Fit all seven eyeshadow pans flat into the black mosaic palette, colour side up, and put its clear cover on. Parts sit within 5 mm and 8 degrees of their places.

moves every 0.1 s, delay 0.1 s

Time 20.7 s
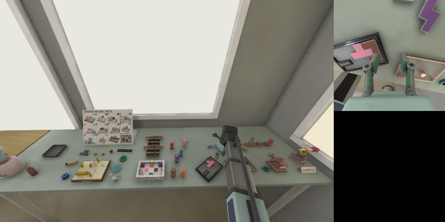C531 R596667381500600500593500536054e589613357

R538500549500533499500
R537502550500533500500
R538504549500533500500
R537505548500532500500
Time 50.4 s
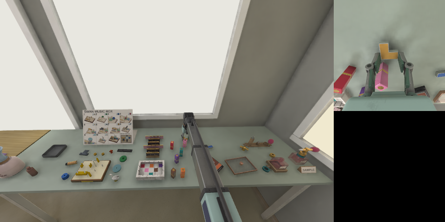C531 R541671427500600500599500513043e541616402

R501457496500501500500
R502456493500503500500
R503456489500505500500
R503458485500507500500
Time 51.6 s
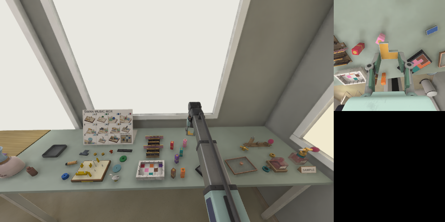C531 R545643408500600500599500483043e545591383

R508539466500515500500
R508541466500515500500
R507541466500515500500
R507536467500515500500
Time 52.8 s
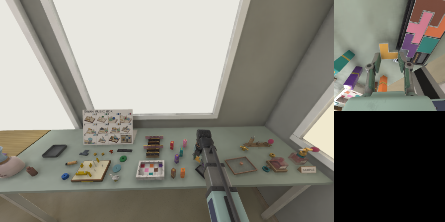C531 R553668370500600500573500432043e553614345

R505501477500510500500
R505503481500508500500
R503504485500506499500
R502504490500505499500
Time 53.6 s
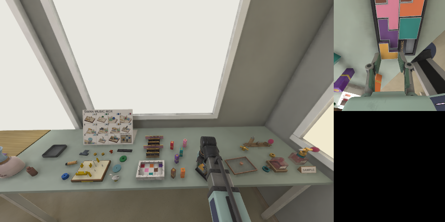C531 R556670358500600500559500419043e555616334

hold
R500501500
R500503500
R500506499
R500508499
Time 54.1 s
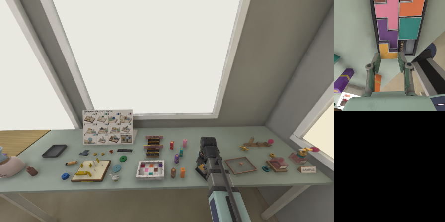C531 R556671358500600500559500419043e555616334

R500508500
R500507500
R500505500
R500503500
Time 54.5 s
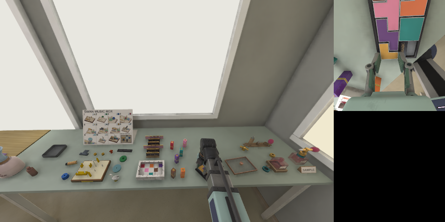C531 R556674358500600500559500419043e555618333

hold
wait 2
R500500500500500500510
R500500500500500500507
hold
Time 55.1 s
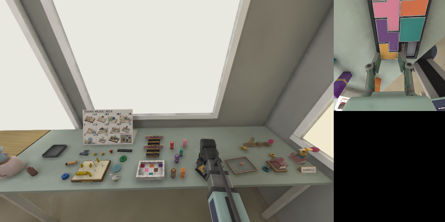C531 R556674358500600500559500419043e555619333

hold
hold
hold
R500495501500501500500
R502489503
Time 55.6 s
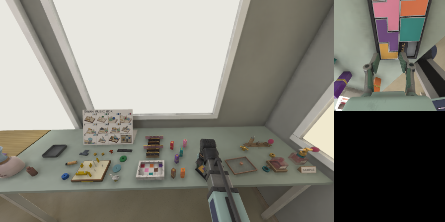C531 R556674358500600500559500419050e555619333

R506485509500502500500
R511484517500503500500
R518485529500505500500
R525487538500507500485
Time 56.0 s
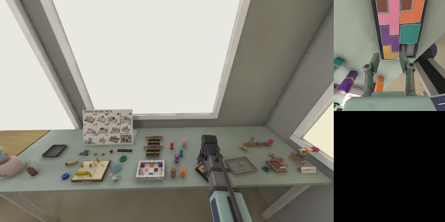C531 R559669362500600500557500418050e556615336

R531491547500509500500
R535495554500510500500
R537499558500510500500
R538502558500511500500
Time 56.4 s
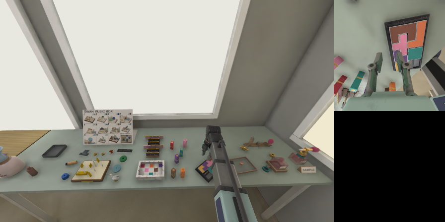C531 R570665380500600500547500412035e565612353

R537504556500510499500
R535505553500510499500
R530506546501508499500
R524508538501507500500
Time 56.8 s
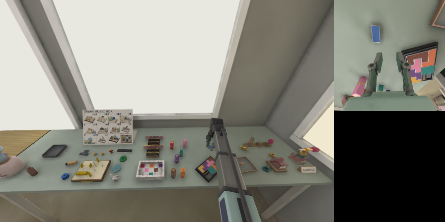C531 R583667400500600499535499406035e577612374

R517508526501505500500
R511507517500503500500
hold
hold
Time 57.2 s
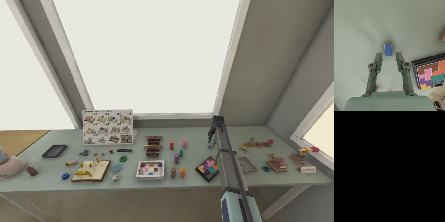C531 R590670410500600500530500405035e584615385

R500500500
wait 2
R500504500500501500500
R500509500
R500513500
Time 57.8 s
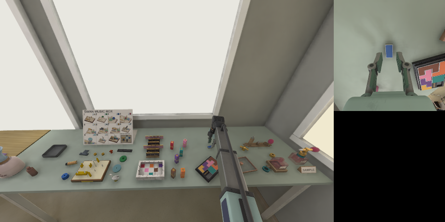C531 R590670410500600500529500404035e584615386

R500515500
R500513500
R500510500
R500505500
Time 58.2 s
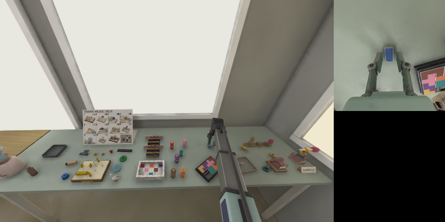C531 R590675410500600500529500404035e584620386

hold
hold
R500500500500500500482
hold
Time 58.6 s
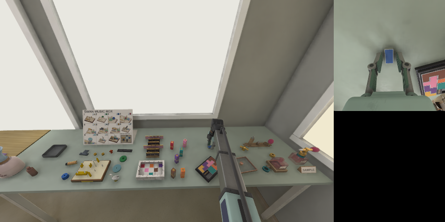C531 R590676410500600500529500404035e584621386

hold
hold
hold
R500500500500500500495
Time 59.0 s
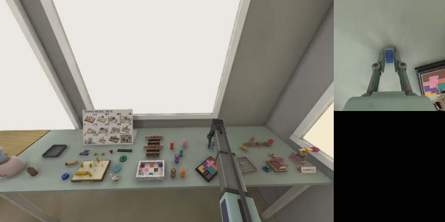C531 R590676410500600500529500404021e584621386

hold
hold
R499493499
R498487497
R496481489500499500500
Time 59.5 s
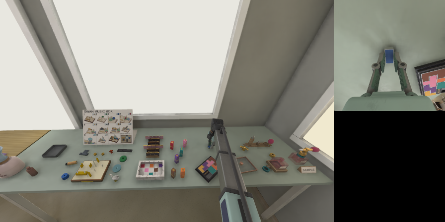C531 R590675410500600500529500404021e584620386

R493479479500497500500
R488481467500494500500
R483484456500492500500
R479489445500491500500
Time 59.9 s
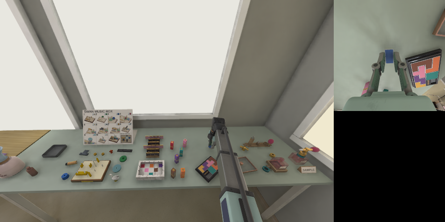C531 R586668401500600500533500406021e582614379

R477493437500490500500
R476497433500489500500
R475501432500489500500
R476504434499489500500
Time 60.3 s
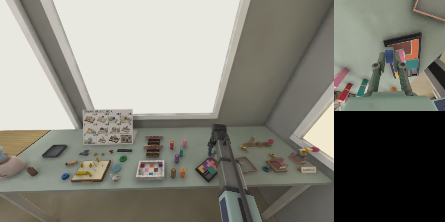C531 R578666378500600501545500411021e574612357

R477506437499490500500
R480507446499491500500
R484507456500493500500
R489507470500495501500
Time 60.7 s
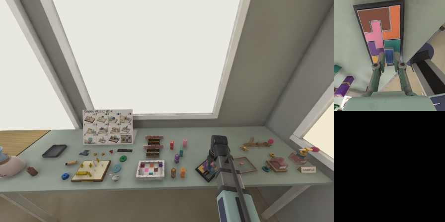C531 R570668356501600500556500417021e566614334

R493506481500497501500
R496504491499498500500
hold
hold
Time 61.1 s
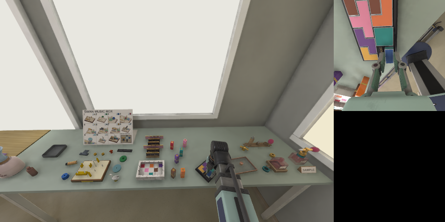C531 R567670349500600500560500420021e563616325

hold
R500501500
R500503500
R500505500
R500507500
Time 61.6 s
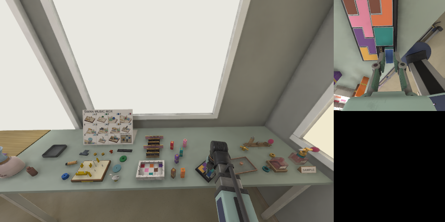C531 R567670349500600500560500420021e563616325

R500508500
R500508500
R500506500
R500504500
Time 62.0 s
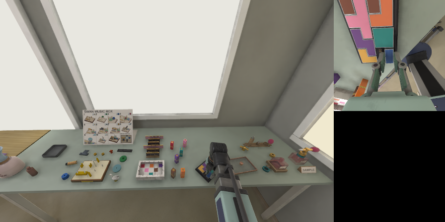C531 R567673349500600500560499420021e563618325

hold
hold
hold
R500500500500500500510
R500500500500500500507
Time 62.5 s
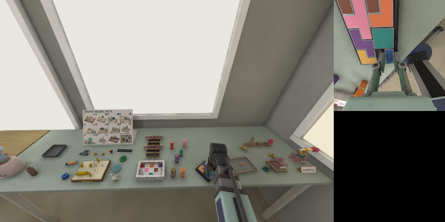C531 R567674349500600500560500420021e563619325

hold
hold
hold
hold
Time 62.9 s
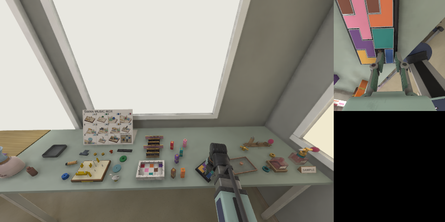C531 R567674349500600500560500420028e563619325

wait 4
R501495500
R503490501500498500500
R509485503500495500500
R517484506500491500500
R528486509500486500500
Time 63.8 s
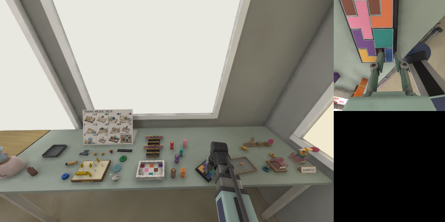C531 R568671350500600500562500421028e564617325

R538489512500482500512
R548493515500477500500
R554495517500473500500
R558498519500471500500
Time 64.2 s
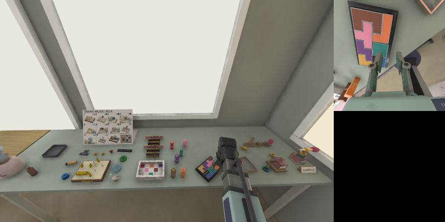C531 R581666354500600500577500436039e575613330

R559500519500470500500
R559502519500470499500
R558502518500471499500
R557503518500472499500
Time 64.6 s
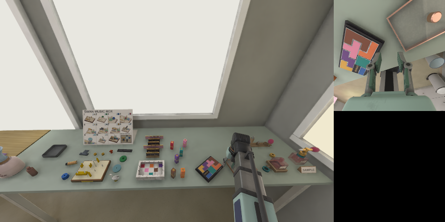C531 R603666361499600500595501469040e594612338

R554503517500473500500
R546502514500476500500
R537501512500481499500
R526500508501486499500
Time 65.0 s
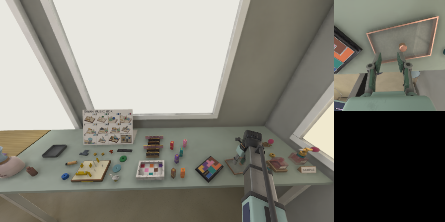C531 R622667367499600500600501503040e611613345

R517500505500491499500
R508499502
hold
hold
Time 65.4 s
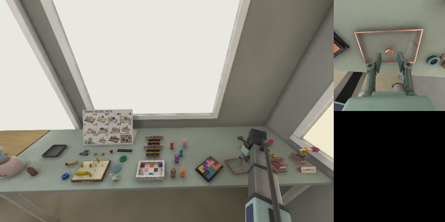C531 R630667369500600500599500516040e618613348

R500500500
hold
R500501500
R499504500
R499509501
R499513501
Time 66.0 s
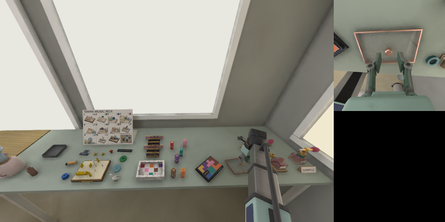C531 R630667369500600500599500516040e618613348

R499515501
R499513500
R499510500
hold
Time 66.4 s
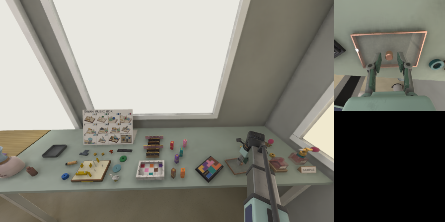C531 R630672369500600500599500516040e617617348

R500502500
hold
R500500500500500500474
hold
hold
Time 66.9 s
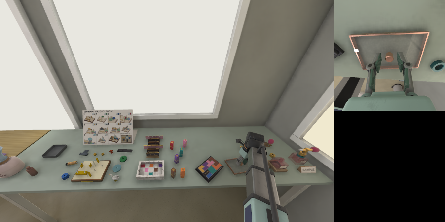C531 R630674369500600500599500516040e617618348

hold
hold
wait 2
R500500500500500501494
hold
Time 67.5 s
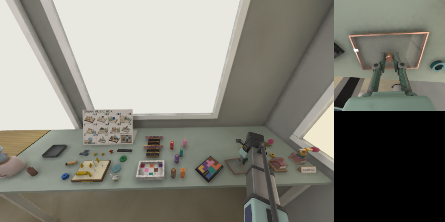C531 R630674369500600500599500516019e617618348

hold
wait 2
R499494500
R496487499500499500500
R488480499500497500500
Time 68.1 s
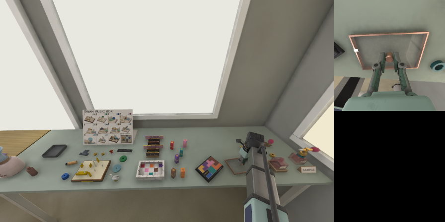C531 R629673369500600500599500516019e617618348

R478478498500494500500
R465479497500491500500
R456483495500489500500
R449488495500488500500
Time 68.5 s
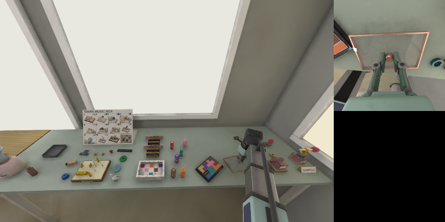C531 R622666369500600500597500523019e611612347

R446493495500487500500
R445497495500487500500
R445500494500487501500
R445504494500487501500
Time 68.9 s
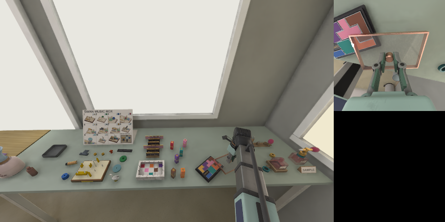C531 R603662367501600500592499538019e594609344

R446506495500487501500
R449507495500488500500
R456507496500489500500
R467507497500492501500
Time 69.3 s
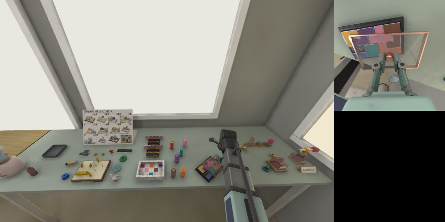C531 R583664365501600500585500553019e577611341

R479506498500495501500
R490504499
hold
hold
